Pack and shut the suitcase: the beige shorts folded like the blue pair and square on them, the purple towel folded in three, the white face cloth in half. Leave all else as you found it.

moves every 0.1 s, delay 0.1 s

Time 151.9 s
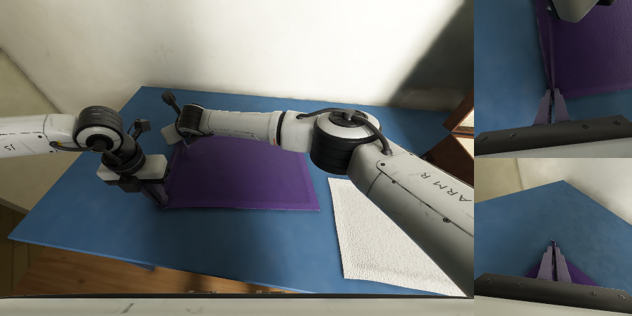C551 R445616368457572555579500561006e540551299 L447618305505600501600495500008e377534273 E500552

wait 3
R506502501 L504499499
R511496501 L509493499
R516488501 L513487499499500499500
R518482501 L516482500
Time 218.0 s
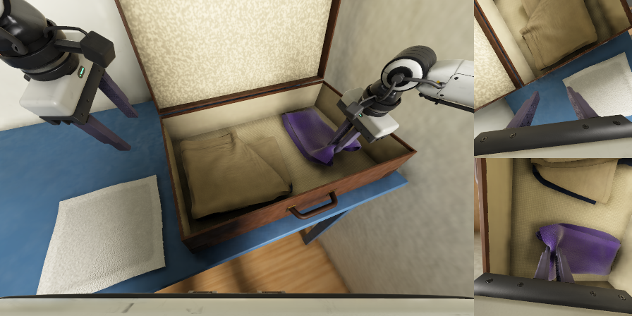C552 R574606342497599515464485592012e622533273 L440569323500596529500529404071e376514265 E500552

R504512489496500499500
R504512489495500498500
R504510491495500498500
R502508493
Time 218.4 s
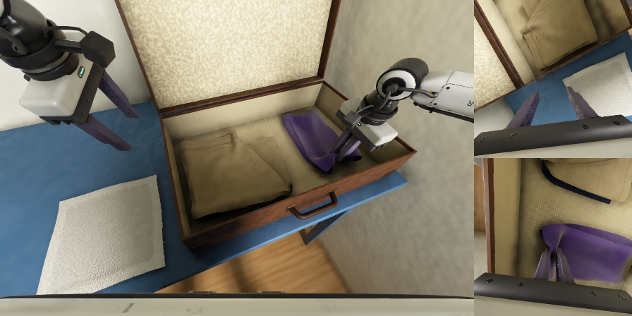C552 R576611338500600509464492593012e622534273 L440569323500596529500529404071e376514265 E500552

R501505495498500499500
R501503497
hold
hold
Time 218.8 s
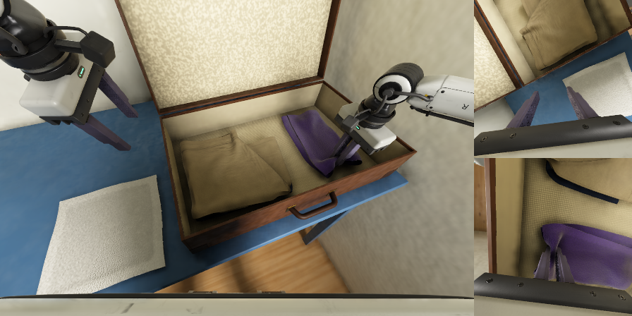C552 R576613337500600507464494593012e622535273 L440569323500596529500529404071e376514265 E500552

hold
R501500499499500500510
R501500499499500500528
R501500498499500499500
R501500497498500499540
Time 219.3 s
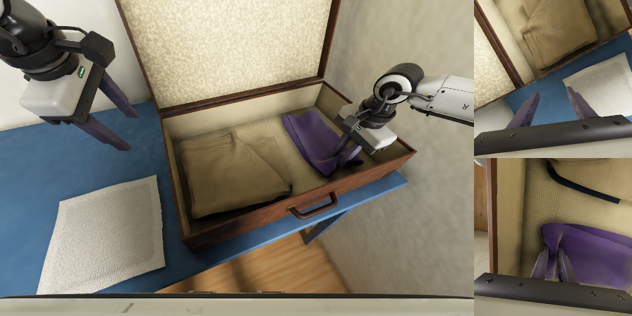C552 R577613336501600506464495593040e621535273 L440569323500596529500529404071e376514265 E500552

R500500497498500500522
R501500498499500500511
R501500498
hold
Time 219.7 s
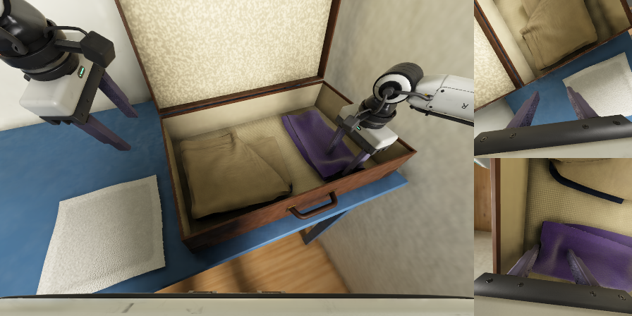C552 R577613335501600504464497593071e621535273 L440569323500596529500529404071e376514265 E500552

hold
R500500500499500500500
hold
R500500500
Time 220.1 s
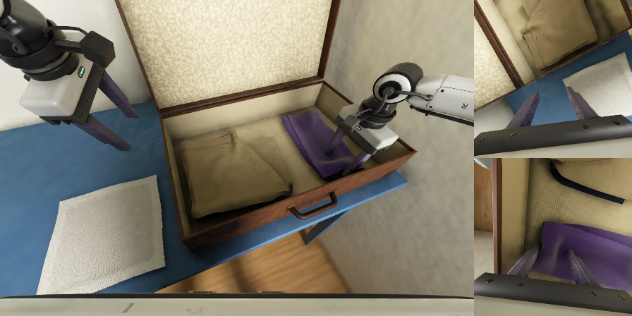C552 R577613335501600503464498593071e621535274 L440569323500596529500529404071e376514265 E500552

hold
R500499500
R500491501501500500500
R499481502502500500500
R498471504504500501500
R497465508505500501500
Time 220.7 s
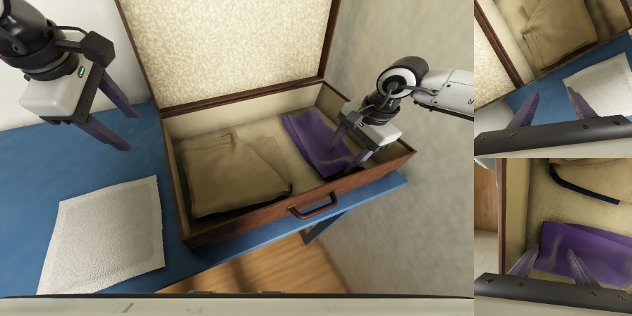C552 R576607335501600506464495593071e622532272 L440569323500596529500529404071e376514265 E500552

R493465514506500502500
R490468520507500503500
R488472526507500503500
R486476530507499502500
